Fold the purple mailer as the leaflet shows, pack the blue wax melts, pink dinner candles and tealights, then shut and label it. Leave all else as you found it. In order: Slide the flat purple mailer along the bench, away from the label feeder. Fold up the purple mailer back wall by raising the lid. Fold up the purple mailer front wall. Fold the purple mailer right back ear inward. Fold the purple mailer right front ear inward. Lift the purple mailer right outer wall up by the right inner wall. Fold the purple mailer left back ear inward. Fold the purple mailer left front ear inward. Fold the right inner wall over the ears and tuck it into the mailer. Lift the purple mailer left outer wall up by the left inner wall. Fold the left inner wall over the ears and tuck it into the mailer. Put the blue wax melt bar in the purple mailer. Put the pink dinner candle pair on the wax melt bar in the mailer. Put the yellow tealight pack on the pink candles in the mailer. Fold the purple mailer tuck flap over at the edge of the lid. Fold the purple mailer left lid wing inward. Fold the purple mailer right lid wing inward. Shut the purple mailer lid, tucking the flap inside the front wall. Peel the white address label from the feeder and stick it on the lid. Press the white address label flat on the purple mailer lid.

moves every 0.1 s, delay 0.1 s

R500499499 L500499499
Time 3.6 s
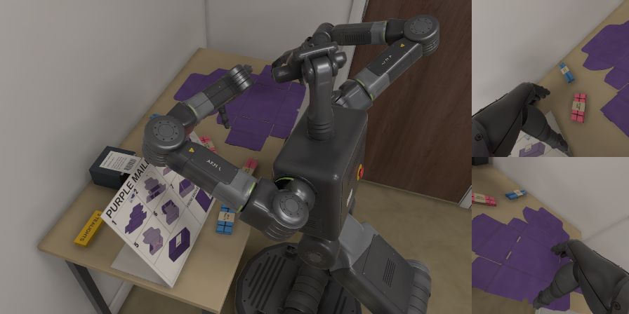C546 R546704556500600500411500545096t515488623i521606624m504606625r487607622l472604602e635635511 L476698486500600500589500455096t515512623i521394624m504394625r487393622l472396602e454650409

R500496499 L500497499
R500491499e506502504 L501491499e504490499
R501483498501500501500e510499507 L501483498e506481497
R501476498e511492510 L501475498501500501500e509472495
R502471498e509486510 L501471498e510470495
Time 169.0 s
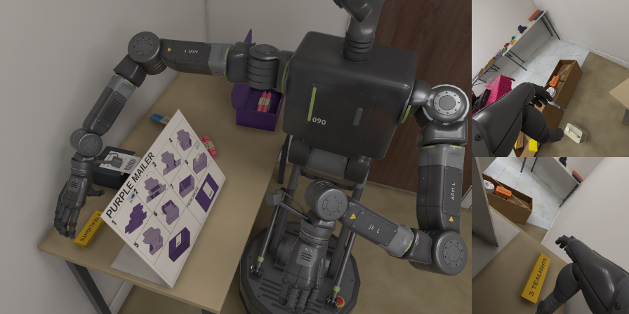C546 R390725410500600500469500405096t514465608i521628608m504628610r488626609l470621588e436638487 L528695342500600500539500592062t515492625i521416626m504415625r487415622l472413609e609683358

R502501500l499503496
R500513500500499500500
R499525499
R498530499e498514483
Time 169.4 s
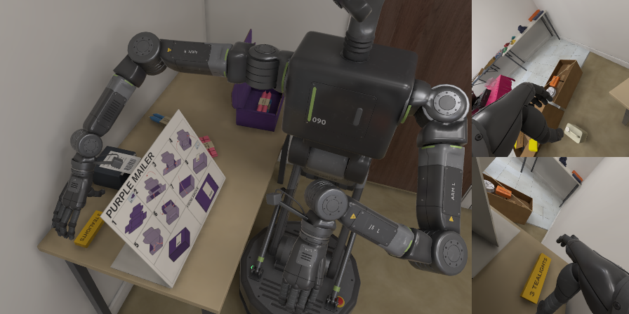C546 R390728410500600500470500405096t515464606i521630607m504630608r487631604l469625584e435639484 L528695342500600500539500592062t515492625i521416626m504415625r487415622l472413609e609683358

R500526499e499516488
R500521500e500516492
R501518501e500513492
R501511501
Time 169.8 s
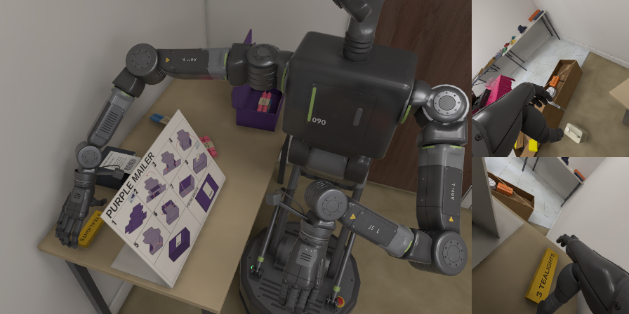C546 R389739410500600500470500405096t515464606i521630607m504630608r487631604l469625583e435645480 L528695342500600500539500592062t515492625i521416626m504415625r487415622l472413609e609683358

R502504500
hold
hold
Rt500502503i500497503m500498503r500497503l501498502
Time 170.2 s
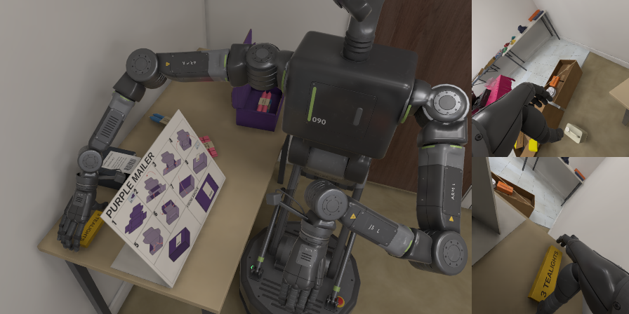C546 R389741410500600500470500405096t515464606i521630607m504630608r487631604l469625583e435645479 L528695342500600500539500592062t515492625i521416626m504415625r487415622l472413609e609682358

Rt500504505i500495505m500495505r500495505l501497504
Rt500504504l501497504
Rt500504503i500496504m500495504r500495504
Rt500504502i500495504m500495504r500494504l501497504
Rt500503502i500495504m500495504r500494504l501496504
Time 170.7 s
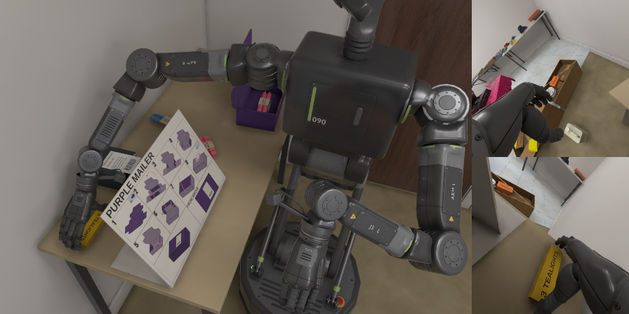C546 R389741410500600500470500405096t515469611i521624612m504624613r487625610l470622588e435645479 L528695342500600500539500592062t515492625i521416626m504415625r487415622l472413609e609682358

Rt500503502i500494504m500495504r500495504l501496505
Ri500495504m500495504r500496503l501495505
Rt500502502i500495504m500495504r500496503l500495505
Rt500503502i500495504m500494504r500495503
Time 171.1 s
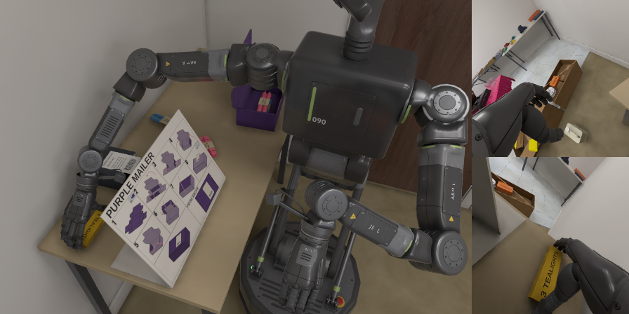C546 R389741410500600500470500405096t515473614i521618617m504618619r487619614l472615594e435645479 L528695342500600500539500592062t515492625i521416626m504415625r487415622l472413609e609682358

Rt500504503i500493504m500494503r500495503l500495504
Rt500505502i500492504m500494503r500496503l500496503
Rt500505503i500492504m500495503r500496503l500496503
Rt500501501i500498501m500495503r500496503l500496503
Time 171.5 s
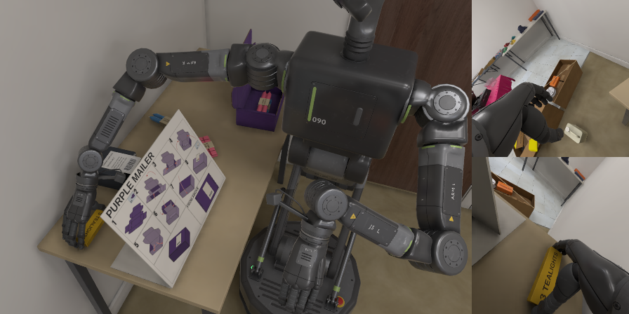C546 R389741410500600500470500405096t515477617i521612621m504611623r488613618l472609599e435645479 L528695342500600500539500592062t515492625i521416626m504415625r487415622l472413609e609682358

Rt500499499m500495502r500495503l500494504
Rt500501500i500495502m500499500r500493502l500494504
Rt500508503i500492503m500497500r500493501
Rt500514506i500490504m500496501
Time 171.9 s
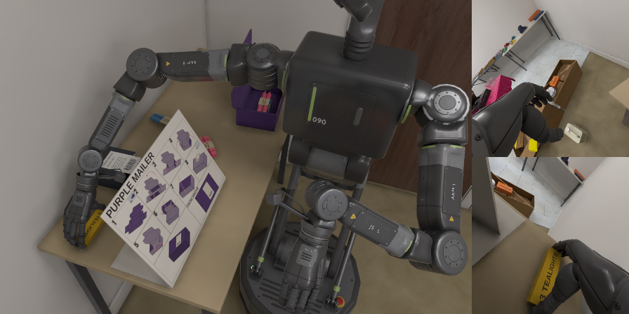C546 R389741410499600500470499405096t515476616i521611622m504610624r488606621l472603603e435645479 L528695342500600500539500592062t515492625i521416626m504415625r487415622l472413609e609682358

Rt500517506i499488504m500494501
Rt500514504i499487504
Ri499485505m500493501
Rt499510502m500492501
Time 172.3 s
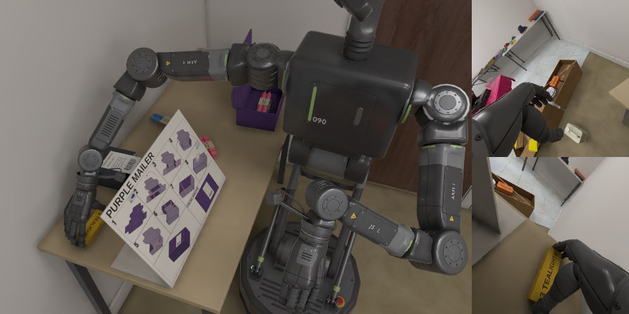C546 R389741410500600500470500405096t516482620i521612621m504610624r488603621l472602604e435645479 L528695342500600500539500592062t515492625i521416626m504415625r487415622l472413609e609682358

Ri499486505
hold
R502495499t498509502i499484505
R502485499
R501476499
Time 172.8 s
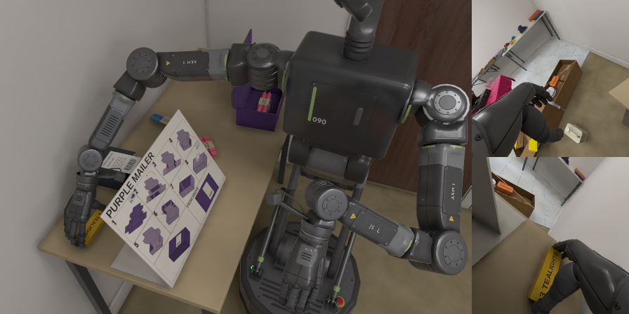C546 R389739410500600500470500405096t516482620i521612622m504610624r487603621l472602604e435644480 L528695342500600500539500592062t515492625i521416626m504415625r487415622l472413609e609683358

R501471499
R501471500
R502471500
R501477501
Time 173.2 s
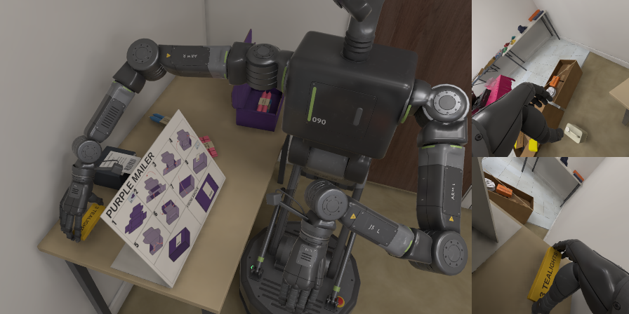C546 R389729410500600500470500405096t515482620i521612622m504610624r487603621l472602604e435640485 L528695342500600500539500592062t515492625i521416626m504415625r487415622l472413609e609682358

R501486500
Rt497508502i500486505m501491502
hold
Ri500484506
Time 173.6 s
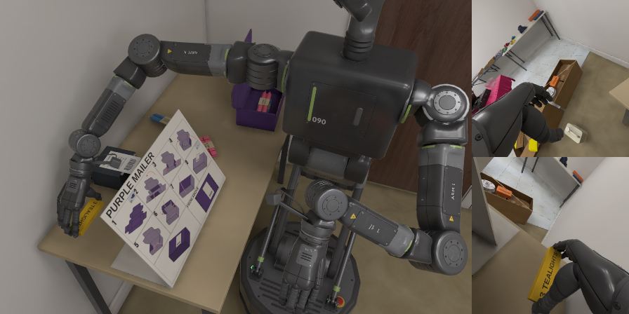C546 R389726410500600500470500405096t515481620i522612622m504610624r487603621l472602604e436639487 L528695342500600500539500592062t515492625i521416626m504415625r487415622l472413609e609682358

R502495499500499500500
R504477496500498500500 L505499499499502500500
R506457492500496500500t499509502i498486505m500493501 L508498498499504501500
R507442488500495500500 L511498497499505501500
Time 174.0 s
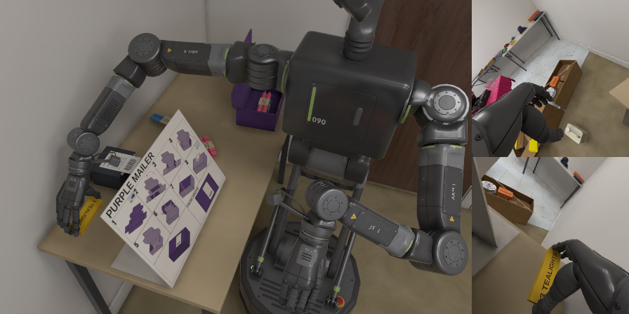C546 R390719408500600500472500404096t514480619i522611622m504609625r487603621l472602604e436638489 L529695342500600499541501591062t515492625i521416626m504415625r487415622l472413609e611682357

R508438487500494500500 L511498497499505501500
R508437485500493500500 L510498497499505501500
R508438484500492500500 L509498497499505501500
R511439481500492500500t500509503 L510498497499505501500
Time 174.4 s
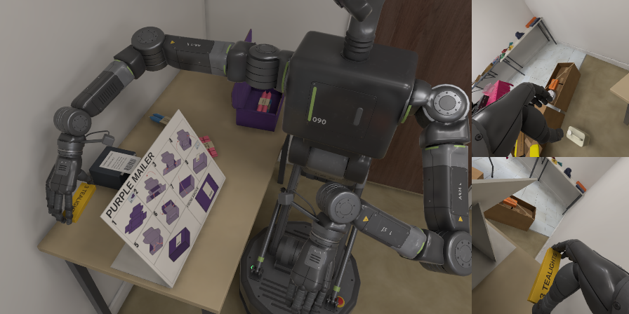C546 R392696403500600500481500402096t514480619i522610622m504609625r487603621l472602604e437636491 L533695340499600498547503588062t515492625i521416626m504415625r487415622l472413609e616683357

R516441479500491500500 L510499497498505501500
R523445476500489500500e497488485 L511498497498505502500e509500501
R529448473500488500500 L510498497499505502500e515499500
R533451470500487500500 L511498497499505501500
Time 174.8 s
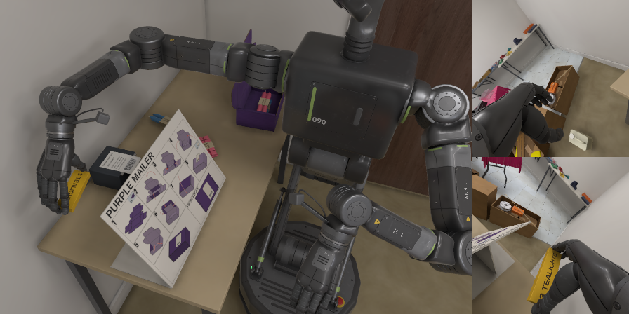C546 R399676394500600500494500400096t515479619i522610622m504608625r487603621l472602604e436632486 L536694339497600496552505585062t515492625i521416626m504415625r487415622l472413609e622683357

R536455469500486500500 L510498497499506501500
R539461469500485500500 L510499497499506501500
R542465469500485500500 L510499496499505501500
R545471470500485500500 L510498497498505501500
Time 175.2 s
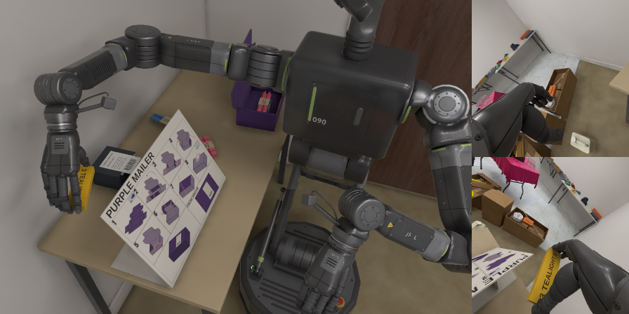C546 R413661382499600500513500401096t515479619i522610622m504608625r487603621l472602604e435626477 L539694338495600495559507581062t515492625i521416626m504415625r487415622l472413609e628682357

R548477470500484500500 L511498497498505501500
R552484471500483500500e501487473 L511498497499505501500
R556490471500483499500e502488473 L511498497499505501500
R558494471500483500500e503489472 L510498498499505501500
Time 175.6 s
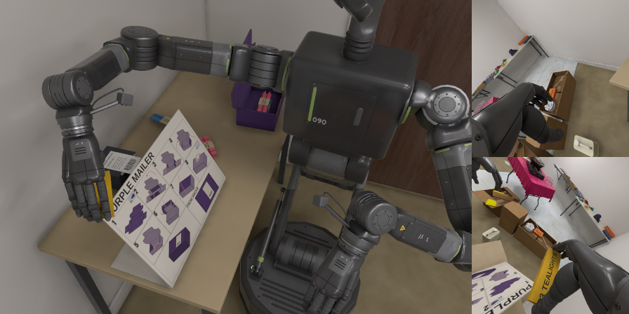C546 R432654371500600500534500406096t515479619i522610622m504608625r487603621l472602604e435622467 L543694336494600493564509577062t515492625i521416626m504415625r487415622l472413609e633681358

R559497472500483500500e504491470 L510498497498505502500
R560497472500482500500 L510498497499505502500
R560497472500482499500 L510498497499505501500
R560497471500482500500 L510497498499505501500
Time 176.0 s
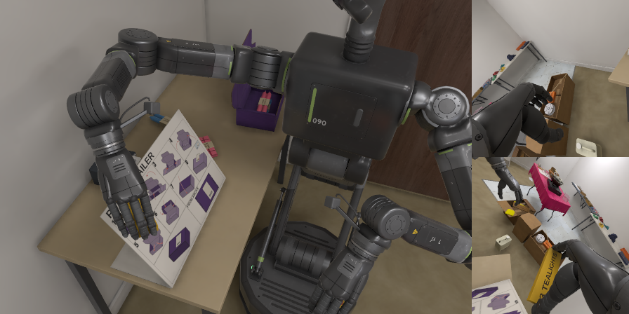C546 R454653360500600500555500416096t515479619i522610622m504608625r487603621l472602604e437619454 L546693335492599492568511572062t515492625i521416626m504415625r487415622l472413609e639681359

R559498472500483500500t500509502i498486504e512492458 L510498497498505501500
R560498472499482500500e515492456 L511498497498505501500
R556497474499483499500e516495459 L510498498499505501500
R538498483e512498471 L507499499
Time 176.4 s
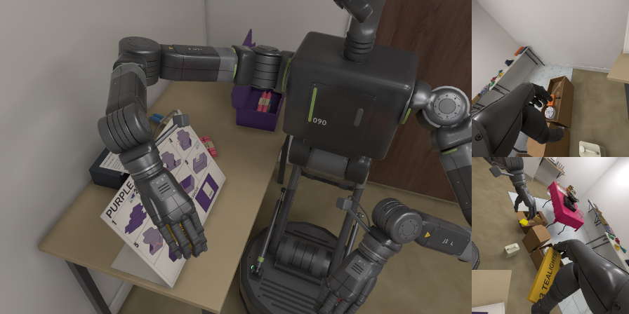C546 R476653349500600500573500431096t516480619i521610622m504609624r487603621l472602604e442616438 L550693334490599491573514567062t515492625i521416626m504415625r487415622l472413609e645679360

R517499493500495500500
R502499500
hold
hold
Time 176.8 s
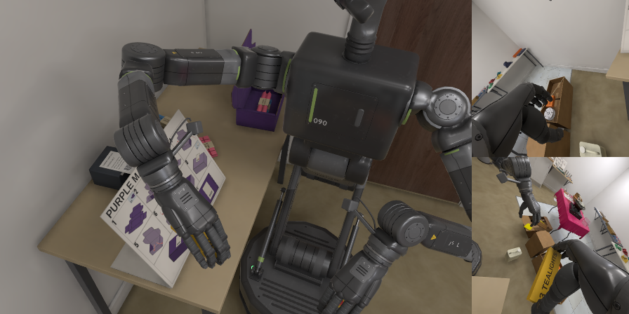C546 R480653347500600500576500435096t516480619i521610622m504609624r487603621l472602604e444616435 L550693333490599491574514566062t515492625i521416626m504415625r487415622l472413609e646679360

hold
Rt498509502i499485505m501493501
R500499501 L501500500
L501500500
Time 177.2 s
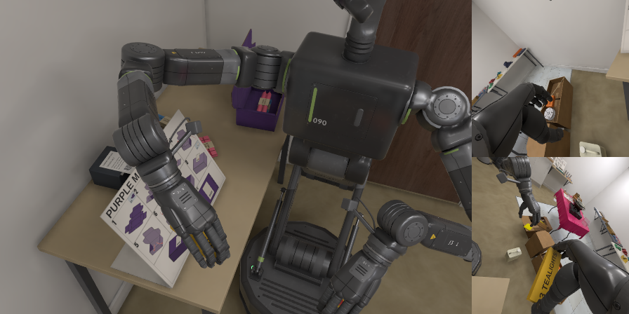C546 R480653347500600500575500434096t516480619i521611622m504609624r487603621l472602604e444616435 L550693333490599491574514566062t515492625i521416626m504415625r487415622l472413609e646679360

hold
hold
hold
Rt497508502 B499500498
B497500494
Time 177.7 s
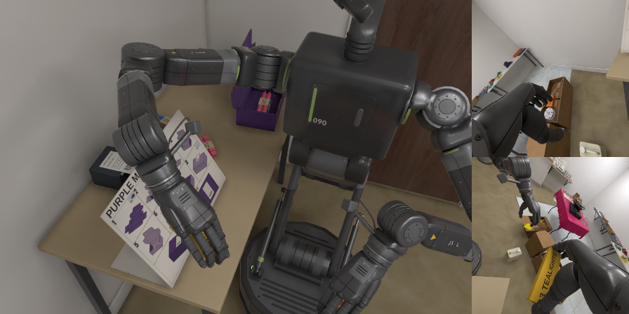C546 R480653347500600500575500434096t515480619i521611622m504609624r487603621l472602604e443616435 L550693333490599491574514566062t515492625i521416626m504415625r487415622l472413609e646679360

B494500487
B491500479
B487499471
B484499464
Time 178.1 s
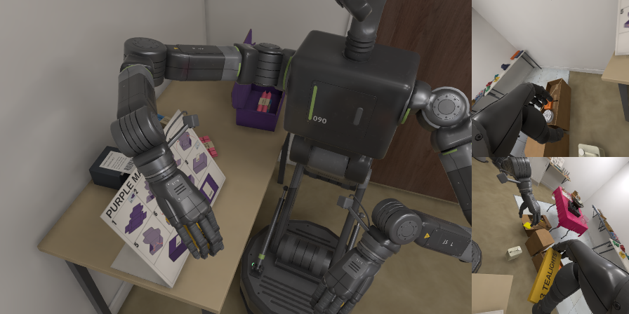C546 R475653355500600500572500430096t514480619i521610622m504609624r487603621l472602604e444616445 L545693337489599492577514562062t515492625i521416626m504415625r487415622l472413609e642679359

B481500458
B478500451
B475500445
B472500438
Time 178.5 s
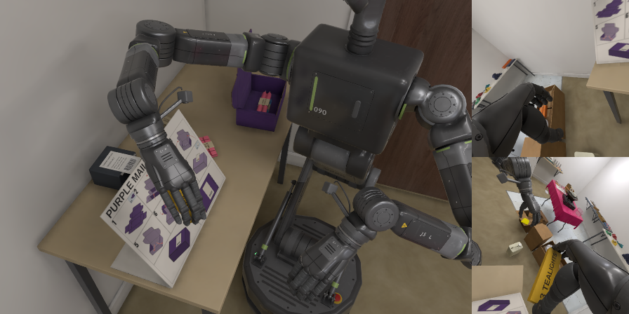C546 R467653376500600500562500421096t514480619i521610622m504609624r487603621l472602604e448616470 L534693350488599493585514551062t515492625i521416626m504415625r487415622l472413609e633679358

Rt500509503 B470500433
B468500429
B467501425
B464501420
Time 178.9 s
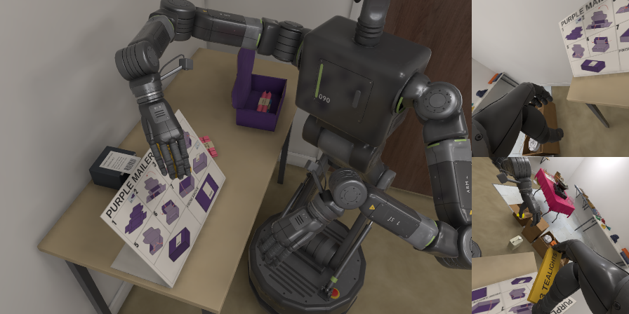C546 R460653410500600500545500411096t515480619i521610622m504608625r487603621l472602604e460616505 L520693370487599495593514533062t515492625i521416626m504415625r487415622l472413609e619679359

B463501418
B462501415
B461501413
B461501411
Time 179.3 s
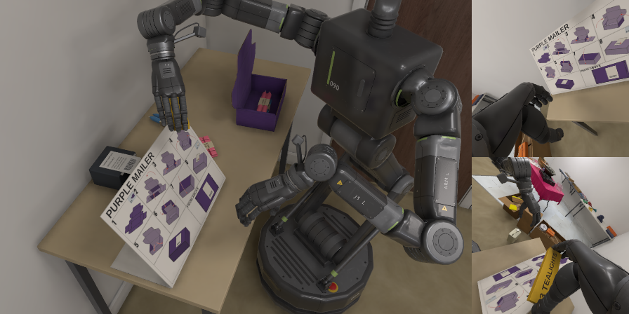C546 R461653451500600500522500402096t515480619i521610622m504608625r487603621l472602604e484616543 L509693398486599499599514510062t515492625i521416626m504415625r487415622l472413609e603679363

B460501410
B460501411
B460501411
B460501411
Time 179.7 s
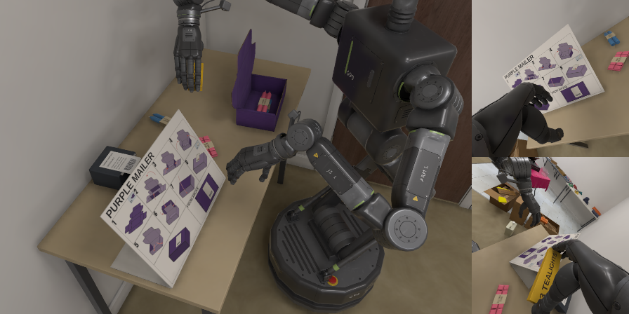C546 R472653493500600500496500400096t515480619i521610622m504608625r487603621l472602604e518616576 L506693430487599502598514485062t515492625i521416626m504415625r487415622l472413609e587679372

B462501414
B462501416
B464501418
B465501422
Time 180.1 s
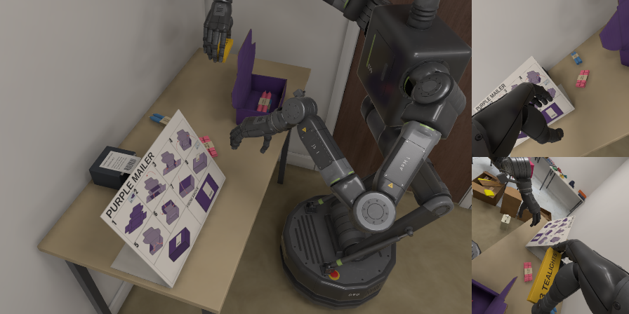C546 R492653529500600500473500404096t515480619i521610622m504608625r487603621l472602604e556616598 L510693459487599505591514462062t515492625i521416626m504415625r487415622l472413609e575679384

B467501426
B469501431
B471500436
B474500441
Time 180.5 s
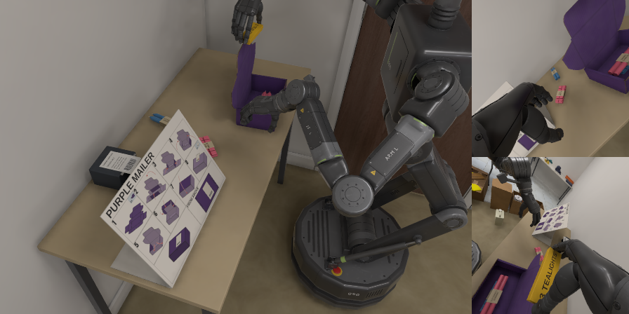C546 R515653554500600500454500411096t515480619i521610622m504608625r487603621l472602604e592616609 L518693482489599508582514444062t515492625i521416626m504415625r487415622l472413609e567679395

B477500447
B480500453
B482499461
B485500468
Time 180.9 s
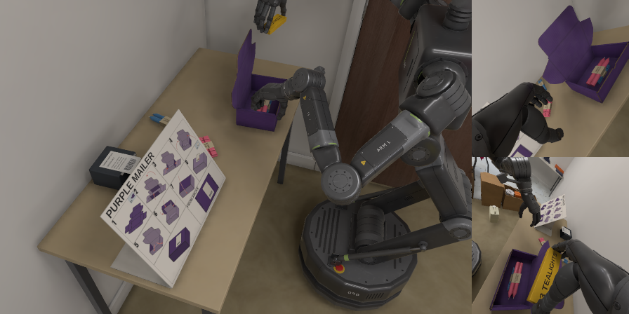C546 R533653568500600500442500418096t515480619i521610622m504608625r487603621l472602604e617616613 L527693496490599509573514433062t515492625i521416626m504415625r487415622l472413609e563679404

B489500475
B492500483
B495499490
hold
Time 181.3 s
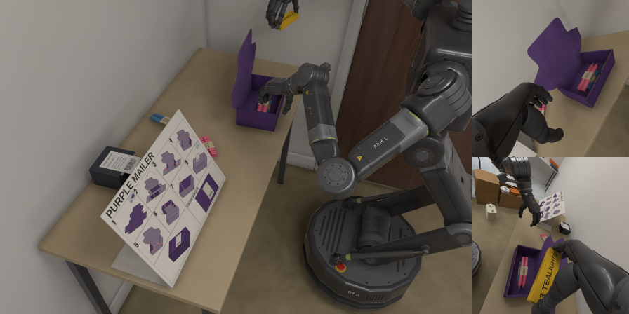C546 R541653573500600500438500422096t515480619i521610622m504608625r487603621l472602604e628616613 L531693502490599510570514429062t515492625i521416626m504415625r487415622l472413609e562679407

hold
hold
hold
hold
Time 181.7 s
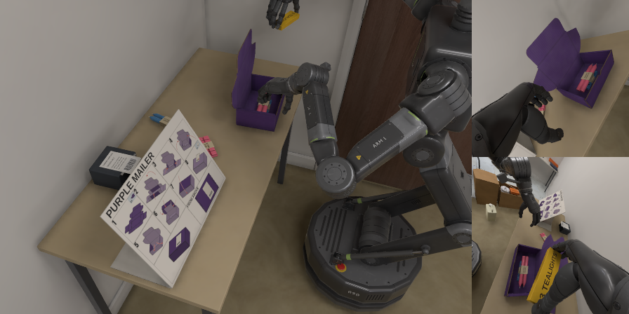C546 R541653573500600500438500422096t515480619i521610622m504608625r487603621l472602604e628616613 L530693502491599510570514429062t515492625i521416626m504415625r487415622l472413609e562679408

hold
hold
hold
R495522494500495500500
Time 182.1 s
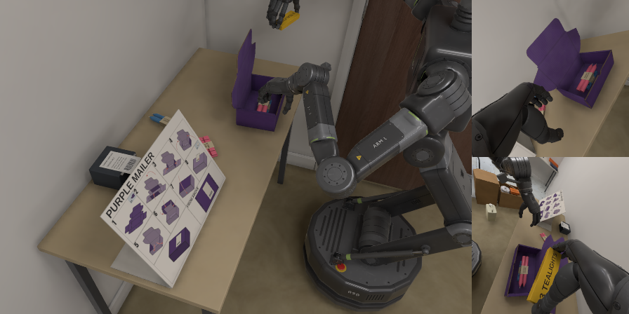C546 R541653573500600500438500422096t515480619i521610622m504608625r487603621l472602604e628616613 L531693502490599510570514429062t515492625i521416626m504415625r487415622l472413609e562679407

R489545489500490500500
R484563485500486500500e475529492
R483561485500486500500e473527489
R484561485500486500500
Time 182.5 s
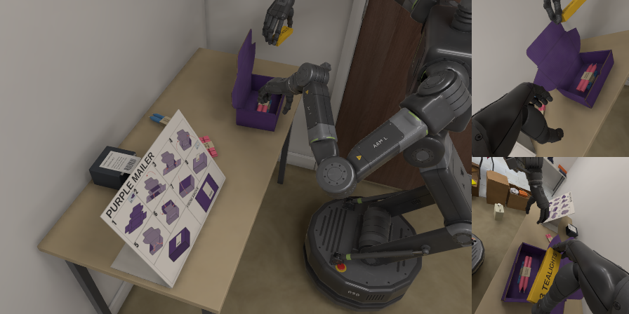C546 R536672569500600500450500413096t515480619i521610622m504608625r487603621l472602604e620625610 L531693502490599510570514429062t515492625i521416626m504415625r487415622l472413609e562679408

R485561484500487501500
R485561485500487501500
R485560485500487501500e473534477
R486560486500487500500e471533472
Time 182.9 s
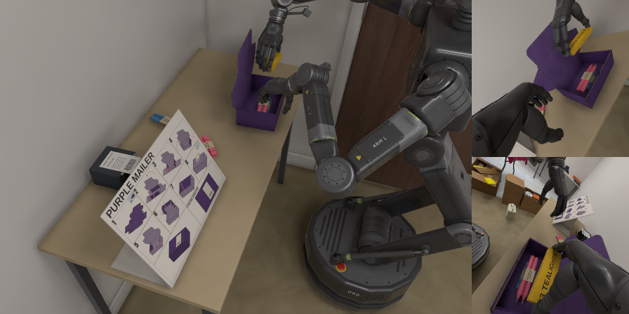C546 R530696563500600500466500406096t515480619i521610622m504608625r487603621l472602604e609638603 L531693502490599510570514429062t515492625i521416626m504415625r487415622l472413609e562679407

R487560487500488500500e473534469
R491557491500492500500e482534473
R495552495501495501500e488531478
R499544498i500484504e492525483
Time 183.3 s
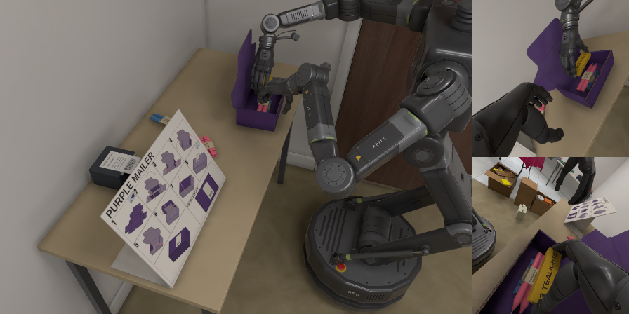C546 R526718559501600500478500403096t515480619i521610622m504608625r487603621l472602604e601651593 L531693502490599510570514429062t515492625i521416626m504415625r487415622l472413609e562679408

R501535499
R501526500
R501518500
R501509501
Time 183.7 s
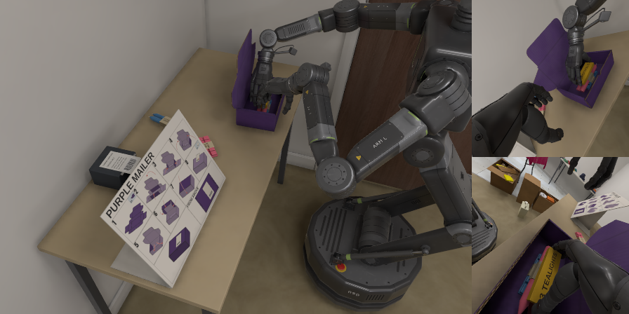C546 R526730559500600500478500402096t515480619i522609622m504609624r487603621l472602604e600657589 L531693502490599510570514429062t515492625i521416626m504415625r487415622l472413609e562679407

R501503500
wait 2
Rt498507502i499489504m500494501
Rt500502501i500496502m500498501
Rt500499500i500500499m500501500r500501500
Rt500499499i500500499m500501499r500502500l500501499
